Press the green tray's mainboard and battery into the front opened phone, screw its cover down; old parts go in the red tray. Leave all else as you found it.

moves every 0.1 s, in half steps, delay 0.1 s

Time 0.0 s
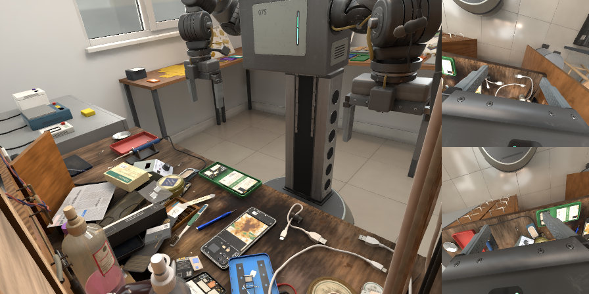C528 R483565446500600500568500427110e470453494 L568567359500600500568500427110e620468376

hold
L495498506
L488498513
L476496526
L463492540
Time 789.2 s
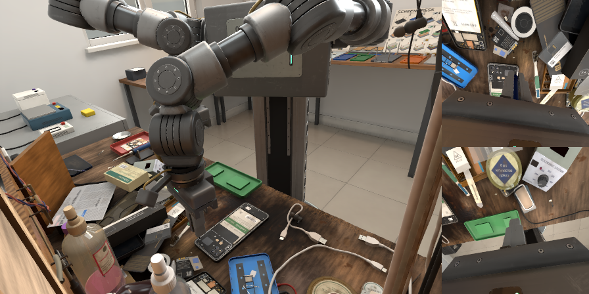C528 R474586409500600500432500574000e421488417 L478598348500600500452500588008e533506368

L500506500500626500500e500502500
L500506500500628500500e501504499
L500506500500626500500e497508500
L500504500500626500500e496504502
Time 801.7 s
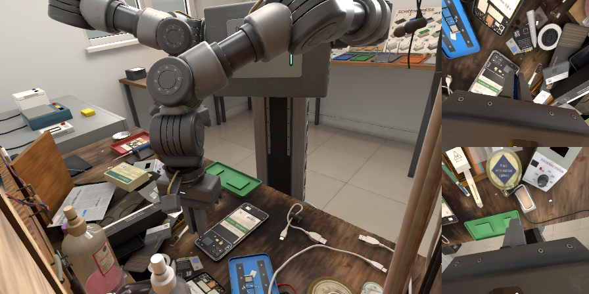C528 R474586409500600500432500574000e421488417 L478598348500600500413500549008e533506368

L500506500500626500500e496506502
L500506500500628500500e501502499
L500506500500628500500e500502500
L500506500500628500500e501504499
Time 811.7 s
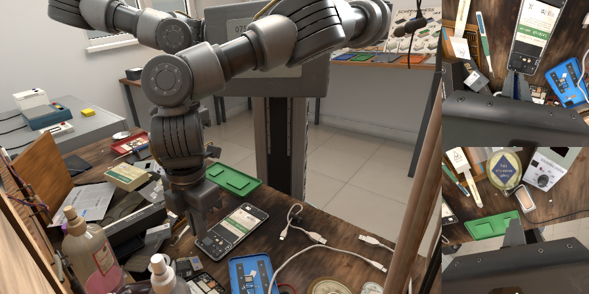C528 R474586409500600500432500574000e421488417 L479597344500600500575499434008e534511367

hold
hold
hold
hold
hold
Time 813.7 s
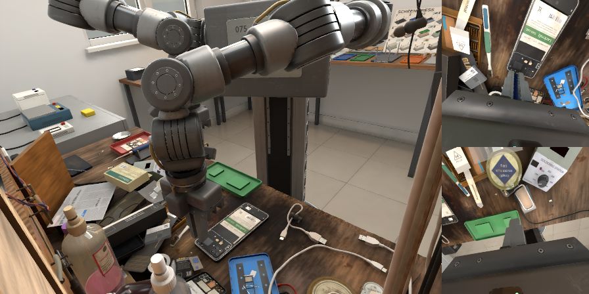C528 R474586409500600500432500574000e421488417 L479598344500600500579499438008e534513367

hold
L500506500500508500500
L500506500500516500500
L500506500501520501500
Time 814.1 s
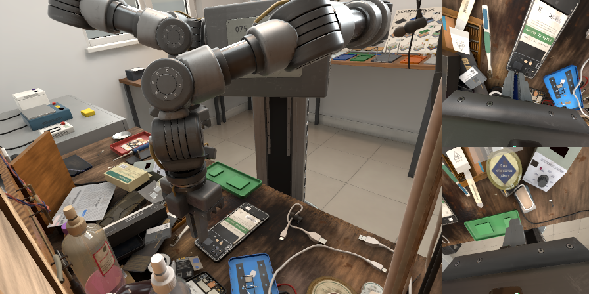C528 R474586409500600500432500574000e421488417 L479598344500600499578499437008e534513367

L500506500501528501500e501490501
L500506500500558500500
L500506500500592500500
L500506500500610500500
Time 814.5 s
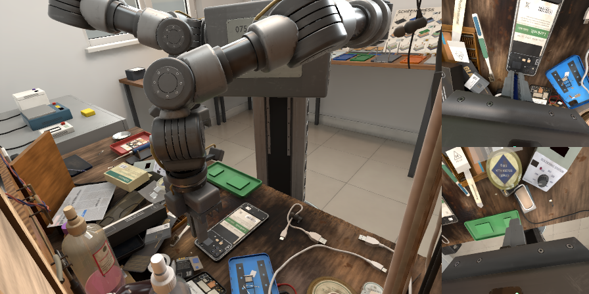C528 R474586409500600500432500574000e421488417 L479598344500600500560500420008e534511367

L500506500500612500500
L500506500500612500500
L500506500500612500500e497496503
L500506500500612500500e496508502
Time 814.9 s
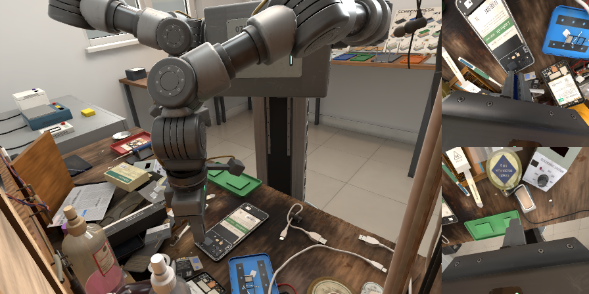C528 R474586409500600500432500574000e421488417 L479598344499600500487500401008e534506367

L500506500500612500500e496508502
L500506500500612500500e500500500
L500506500500612500500e500502500
L500506500500612500500e500502500
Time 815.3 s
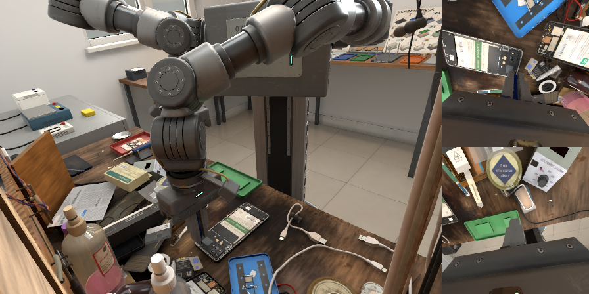C528 R474586409500600500432500574000e421488417 L479598344500600500415500447008e534506367

L500506500500606500500e500502500
L500506500500570500500
hold
hold
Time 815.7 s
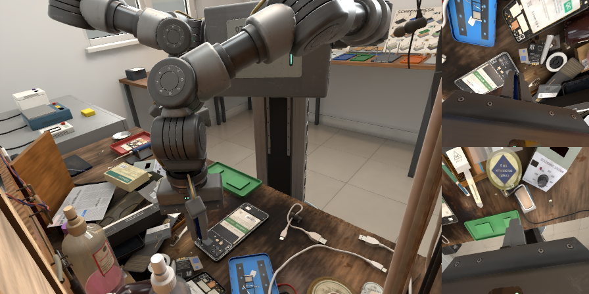C528 R474586409500600500432500574000e421488417 L479598344500600501400500504008e534506368

hold
hold
hold
L500506500500548500500e499510499
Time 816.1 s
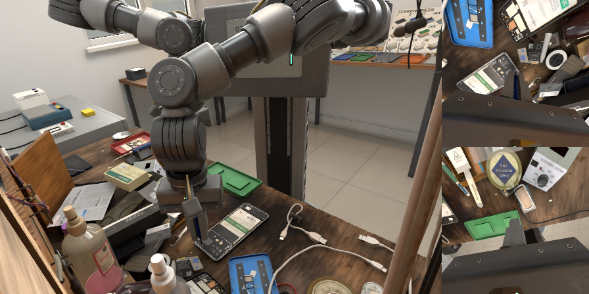C528 R474586409500600500432500574000e421488417 L479598344500600501400500505008e534506368

L500506500500594500500e497510500
L500506500500616500500e501504499
L500506500500618500500e500502500
L500506500500620500500e501502499
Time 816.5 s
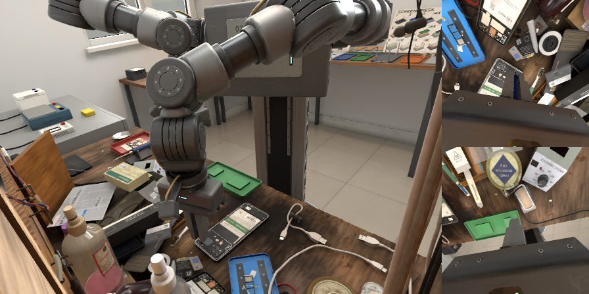C528 R474586409500600500432500574000e421488417 L479598344500600501416500554008e533507368

L500506500500620500500e501502499
L500506500500620500500e501502499
L500506500500620500500e500504500
L500506500500620500500e496508502
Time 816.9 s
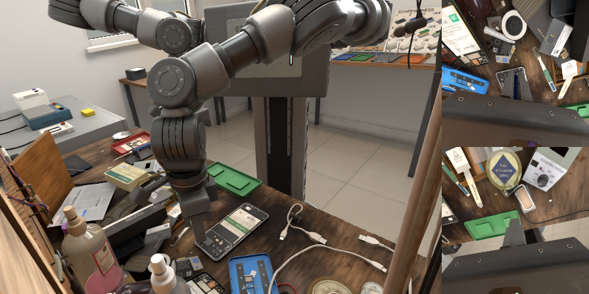C528 R474586409500600500432500574000e421488417 L479598344500600500484500599008e533507368

L500506500500620500500e496508502
L500506500500620500500e500500500
L500506500500612500500e497500503
L500506500500572500500
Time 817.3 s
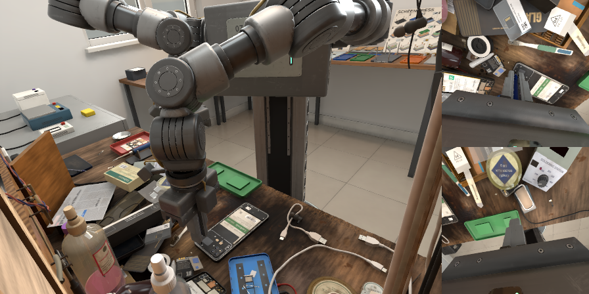C528 R474586409500600500432500574000e421488417 L479598344500600500571500571008e533506368

L500506500500530500500
hold
hold
hold
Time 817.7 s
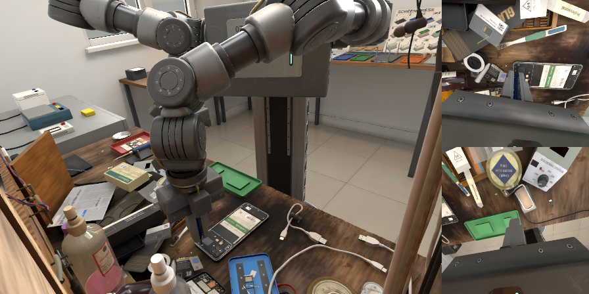C528 R474586409500600500432500574000e421488417 L479598344500600500585500553008e533506368

hold
hold
hold
hold
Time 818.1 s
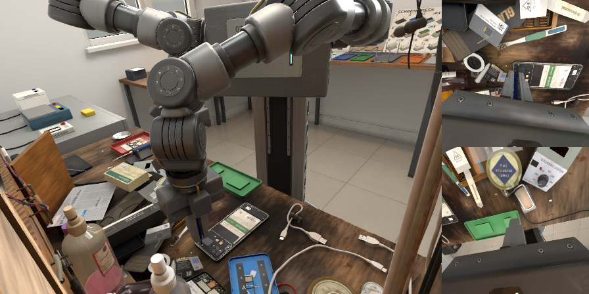C528 R474586409500600500432500574000e421488417 L479598344500600500585500553008e533506368

hold
hold
hold
hold
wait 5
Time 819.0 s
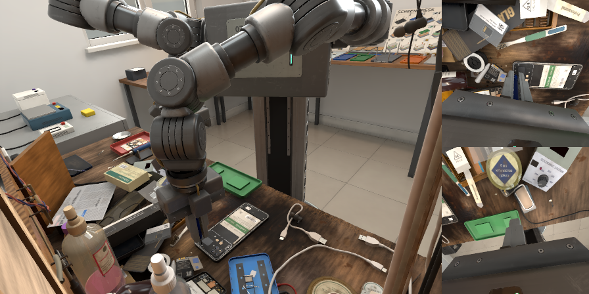C528 R474586409500600500432500574000e421488417 L479598344500600500585500553008e533506368

hold
hold
hold
hold
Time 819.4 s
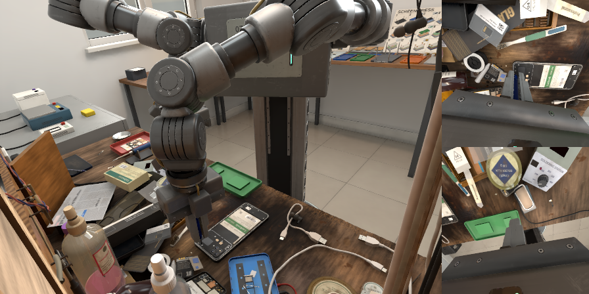C528 R474586409500600500432500574000e421488417 L479598344500600500585500553008e533506368

hold
hold
hold
hold
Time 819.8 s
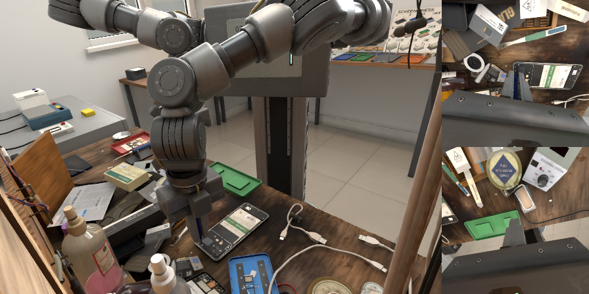C528 R474586409500600500432500574000e421488417 L479598344500600500585500553008e533506368

hold
hold
hold
hold
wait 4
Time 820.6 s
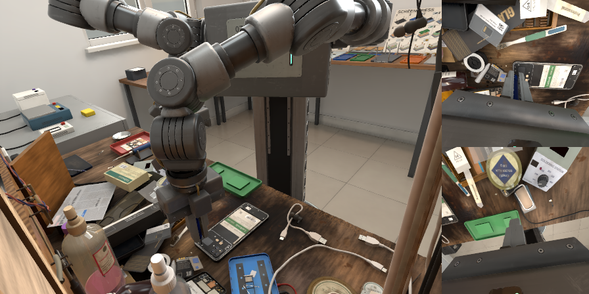C528 R474586409500600500432500574000e421488417 L479598344500600500585500553008e533506368

hold
hold
hold
hold
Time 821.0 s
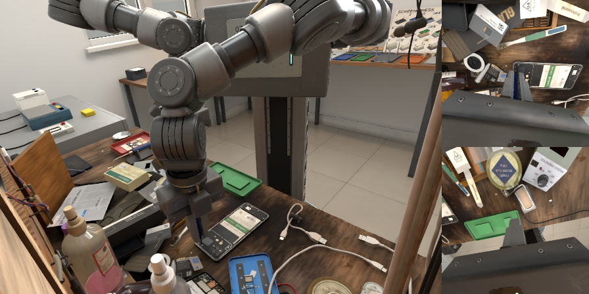C528 R474586409500600500432500574000e421488417 L479598344500600500585500553008e533506368

L500502500
L500500500500492500500
L500500500500454500500
L500498500500410500500
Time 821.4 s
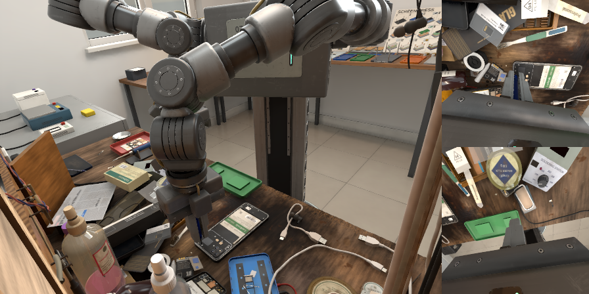C528 R474586409500600500432500574000e421488417 L479598344500600500582500557008e533506368

L501500501500386500500
L500500500500384500500
L500500500500384500500
L500500500500382500500e497510503
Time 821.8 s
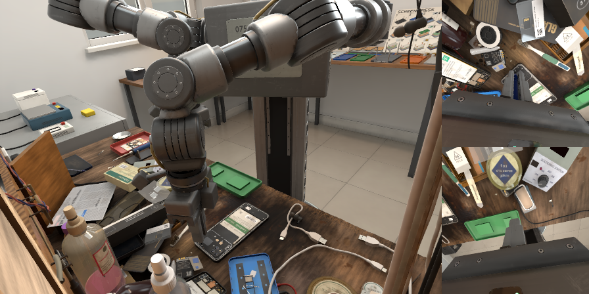C528 R474586409500600500432500574000e421488417 L479598344500600500517500598008e534511367

L501500501500380500500e500502500
L501500501500382500500e499496504
L500500500500382500500e501498499
L500500500500382500500e501502499
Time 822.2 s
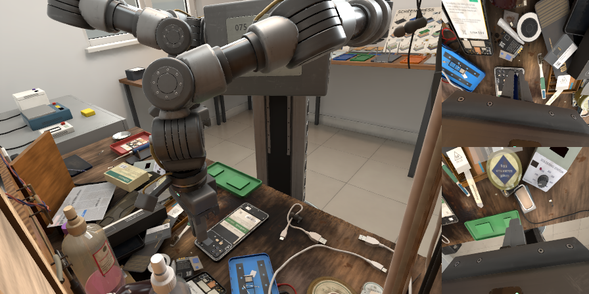C528 R474586409500600500432500574000e421488417 L479598344500600500438500578008e534512366

L500500500500382500500e501502499
L500500500500382500500e501500499
L500500500500382500500e500500500
L500500500500380500500e500500500
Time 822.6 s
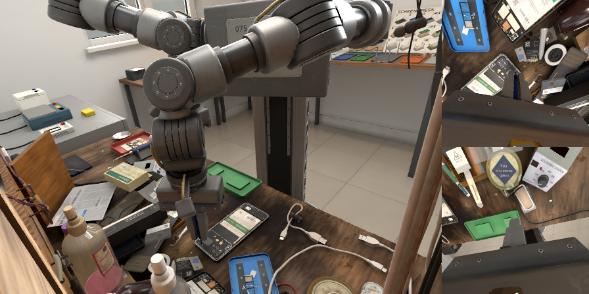C528 R474586409500600500432500574000e421488417 L479598344500600500400500496008e534512366

L500500500500380500500e499500501
L500500500500382500500e499498501
L500500500500380500500e499496501
L500500500500382500500e499496501
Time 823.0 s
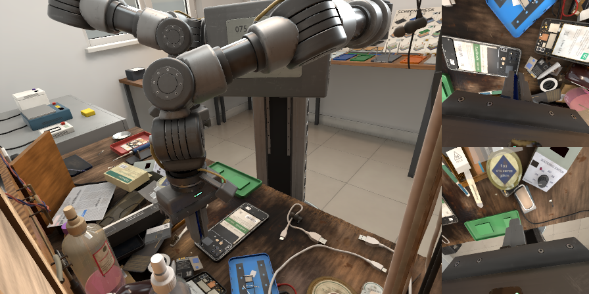C528 R474586409500600500432500574000e421488417 L479598344500600500430500429008e534512366

L500500500501382501500e501502499
L500500500501382501500e501504499
L500500500500382500500e499502501
L501500501500382500500e500504500
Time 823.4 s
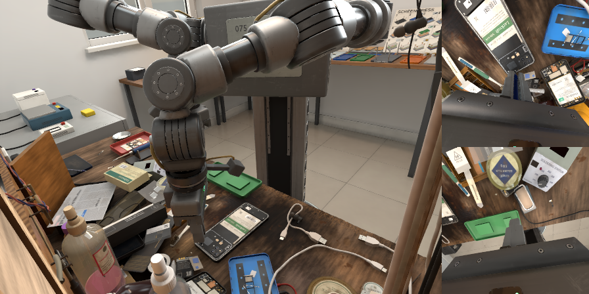C528 R474586409500600500432500574000e421488417 L479598344500600500506500400008e534512366

L501500501500380500500e501502499
L501500499500390500500e499500501
L500504500500430500500
L500504500500470500500
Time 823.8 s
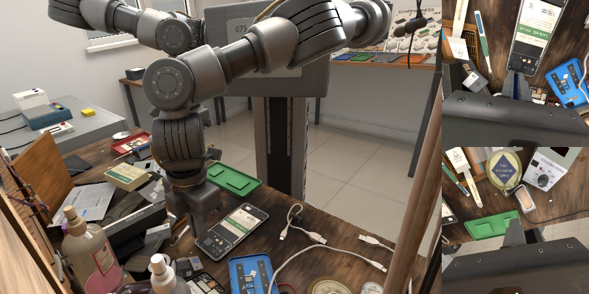C528 R474586409500600500432500574000e421488417 L479598344500600500575500434008e534512367

Le501496499
hold
hold
hold
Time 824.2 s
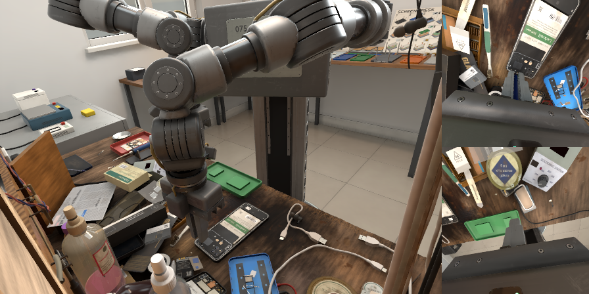C528 R474586409500600500432500574000e421488417 L479598344500600499579500439008e534512367

L500504500500510500500
L500506500500518500500
L500506500500522500500
L500506500500530500500
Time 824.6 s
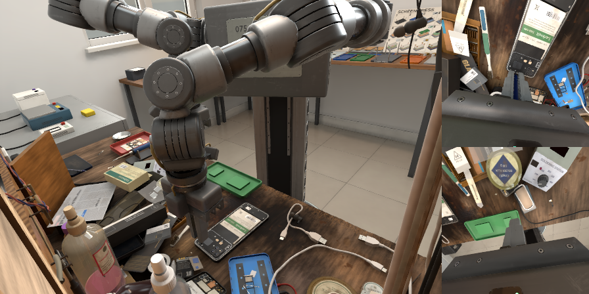C528 R474586409500600500432500574000e421488417 L479598344500600499574500433008e534511367

L500506500501560499500
L500506500501592499500
L500506500500610500500
L500506500500614500500
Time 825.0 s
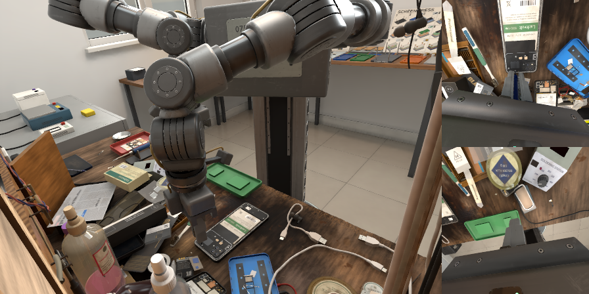C528 R474586409500600500432500574000e421488417 L479598344500600500536500407008e533509367

L500506500500614500500e503490500
L500506500500612500500e501502499
L500506500500614500500e503504497
L500506500500614500500e501504499
